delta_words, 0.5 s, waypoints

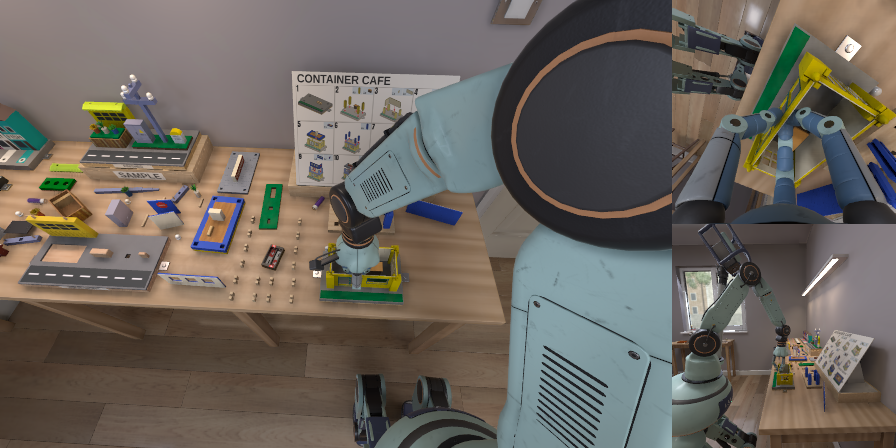R 47 613 252, 4 99 -11, 6 10 99, 0, tips 0 -10 146, 6 5 145, -4 5 145. Base. Camera 1448, 0 84 54, 100 0 0

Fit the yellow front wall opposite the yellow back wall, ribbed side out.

R down 4 tipaway 0 open 16t500492500i507504501m491504501 B500500500
